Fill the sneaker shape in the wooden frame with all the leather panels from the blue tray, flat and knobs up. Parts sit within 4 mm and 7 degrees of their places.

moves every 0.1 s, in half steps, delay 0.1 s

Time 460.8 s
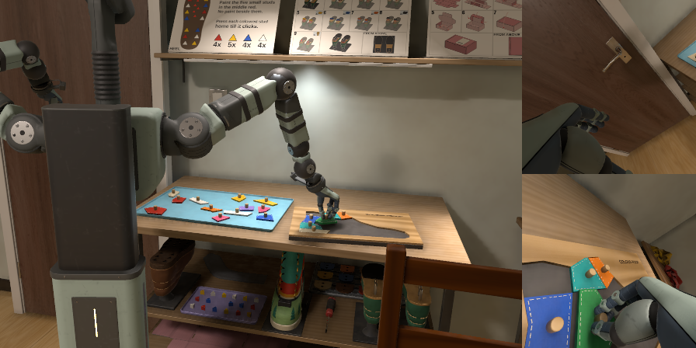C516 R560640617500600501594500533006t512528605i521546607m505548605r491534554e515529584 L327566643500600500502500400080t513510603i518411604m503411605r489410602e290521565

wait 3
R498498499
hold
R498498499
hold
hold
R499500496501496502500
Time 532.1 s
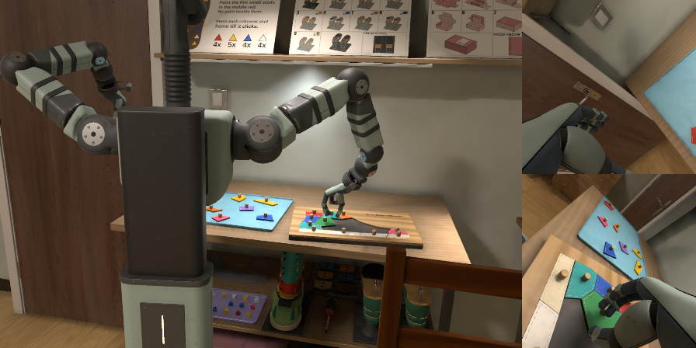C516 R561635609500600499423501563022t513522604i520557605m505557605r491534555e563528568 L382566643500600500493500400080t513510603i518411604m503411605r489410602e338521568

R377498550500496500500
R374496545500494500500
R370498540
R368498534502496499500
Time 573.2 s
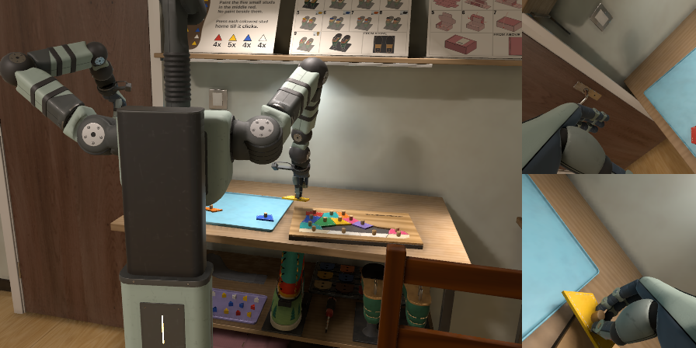C516 R541632648500600501522499598006t512529605i520549606m506546605r491535553e542521591 L381566643500600500493500400080t513510603i518411604m503411605r489410602e338521568

R594498417502484499500
R593500415502484499500
R593500415500484500500
R596500416500484500500
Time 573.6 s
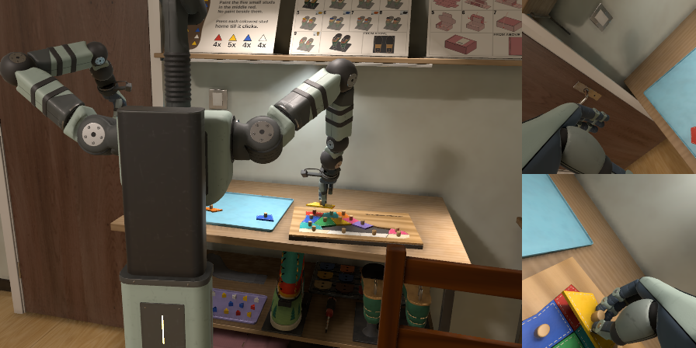C516 R561632629499600502511498599006t512529605i520549606m506546605r491535553e558522572 L382566643500600500493500400080t513510603i518411604m503411605r489410602e338521568

R596500416500486500500e522510464
R594500417502486499500e518516478
R589502421502486499500e519526488
R575510431500488500500e523534487
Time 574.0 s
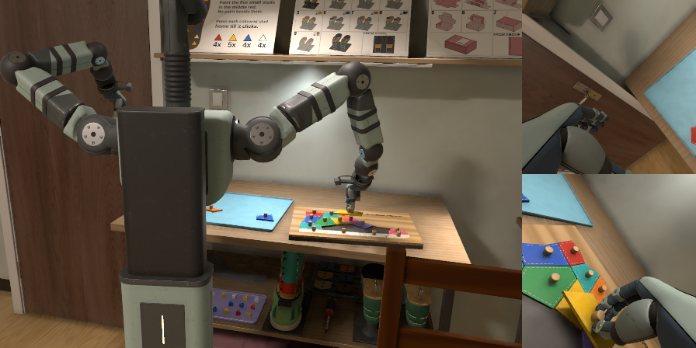C516 R582632611499600502499498600006t512529605i520549606m506546605r491535553e564524562 L382566643500600500493500400080t513510603i518411604m503411605r489410602e338521568

R560518444500492500500
R541526462500494500500
R523528478
R510520491
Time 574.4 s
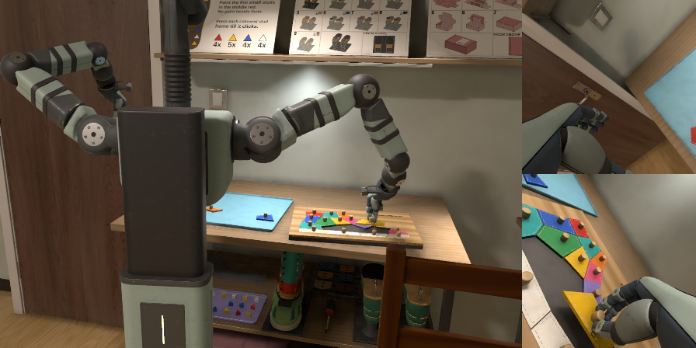C516 R596636599499600502491498600006t512529605i520549606m506546605r491535553e569532558 L382566643500600500493500400080t513510603i518411604m503411605r489410602e338521568

R501512498
hold
hold
hold
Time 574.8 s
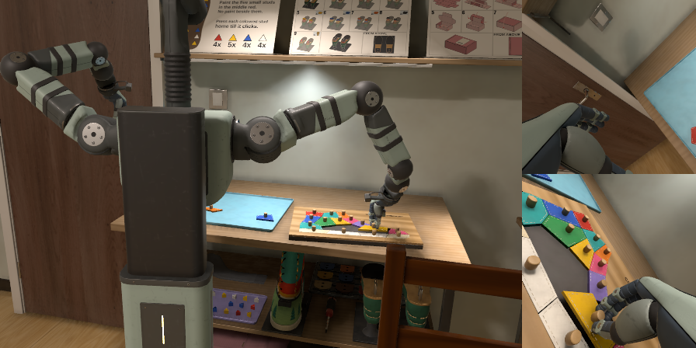C516 R597640598499600502491498600006t512529605i520549606m506546605r491535553e570536557 L382566643500600500493500400080t513510603i518411604m503411605r489410602e338521568

hold
hold
R496498499
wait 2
R498498499
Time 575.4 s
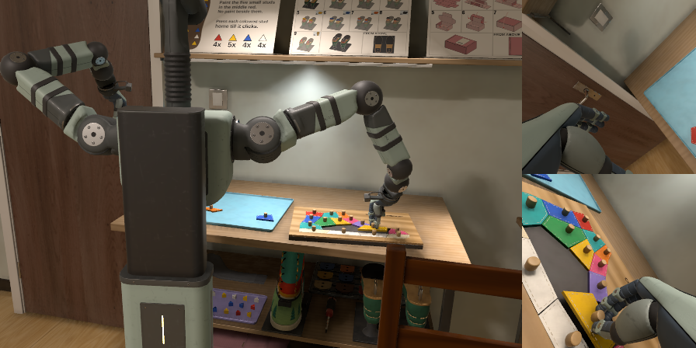C516 R597639598499600502491498600006t512529605i520549606m506546605r491535553e570535557 L382566643500600500493500400080t513510603i518411604m503411605r489410602e338521568

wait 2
R497502497
R497504497
R497506497
R499506498
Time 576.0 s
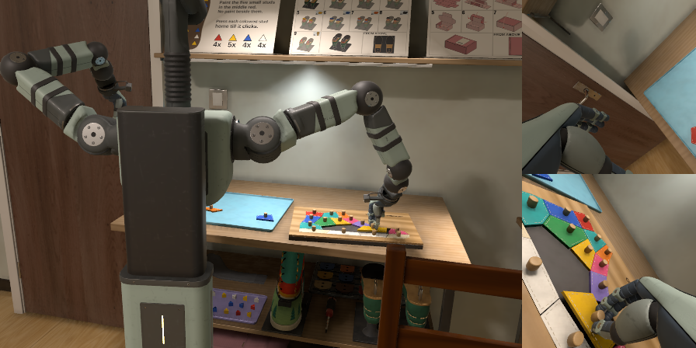C516 R596640597499600502491498600006t512529605i520549606m506546605r491535553e570536557 L382566643500600500493500400080t513510603i518411604m503411605r489410602e338521568

R499504498
R501502498
R501502498
R501502498
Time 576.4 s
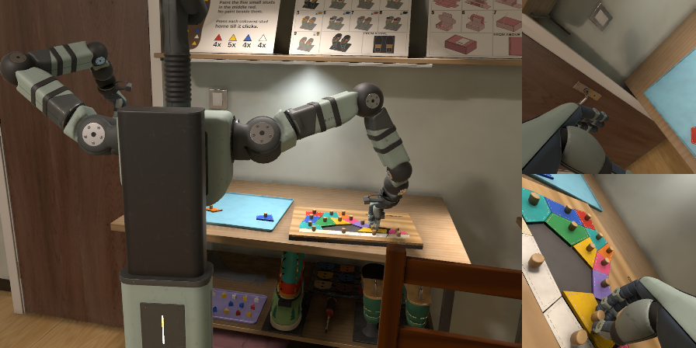C516 R596641597499600502491498600006t512529605i520549606m506546605r491535553e571537557 L382566643500600500493500400080t513510603i518411604m503411605r489410602e338521568

hold
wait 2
Rt501502499i500498499
R499500498t500499500i500499500
Ri500501500m500501500
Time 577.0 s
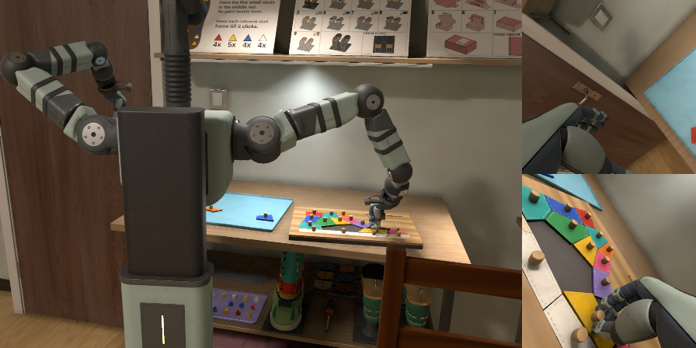C516 R597642597499600502491498600006t512529605i521549606m506546605r491535553e571537557 L382566643500600500493500400080t513510603i518411604m503411605r489410602e338521568

Rt500499500
R499492496t500499500i500502500m500502500
R497484497t500498500m500502500
R492472500t500495500i500505500m500505500
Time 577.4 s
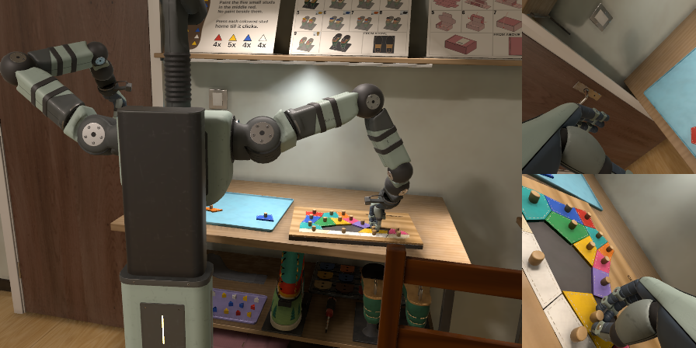C516 R597641597499600502491498600009t511528605i521551606m506547605r491535553e571537557 L382566643500600500493500400080t513510603i518411604m503411605r489410602e338521568

R485464505t501493499i499507499m500509500r500500501
R464470513t501495499i499505499
R442480522m500505501r500499502
R417490530499498498500
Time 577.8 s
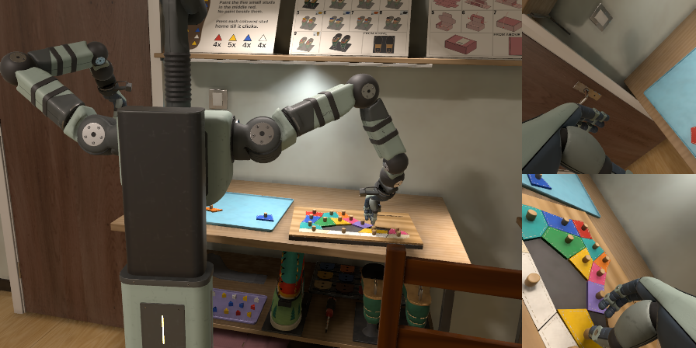C516 R593636599499600502491498600021t512522604i520556605m506555605r491534554e568531559 L382566643500600500493500400080t513510603i518411604m503411605r489410602e338521568

R398496537
R387498541498498501500e470472532
R383496542498498501500
R383496542
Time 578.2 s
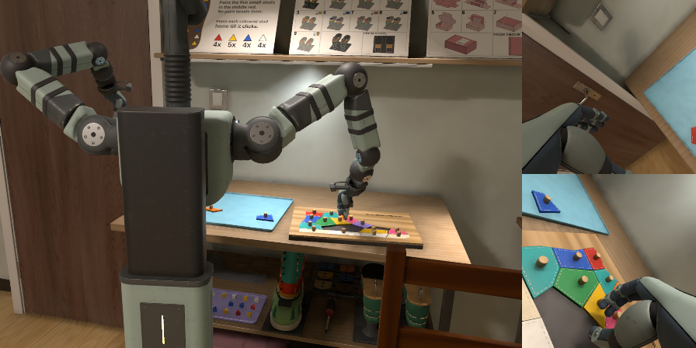C516 R569635608500600501490499599023t512522604i520557605m506557605r491534555e562524566 L382566644500600500493500400080t513510603i518411604m503411605r489410602e338521568

R383498542500498500500
R382498544500496500500
R382498544
R383498542498498501500
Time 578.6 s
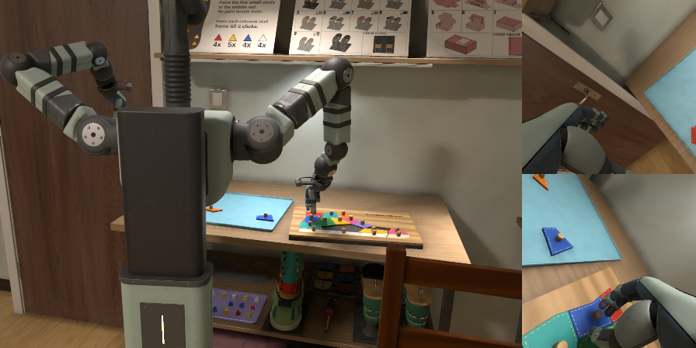C516 R544635619500600501488499599023t512522604i520557605m506557605r491534555e554521576 L382566643500600500493500400080t513510603i518411604m503411605r489410602e338521568

R385500541498498499500
R393502539
R402504536500498500500
R423508528
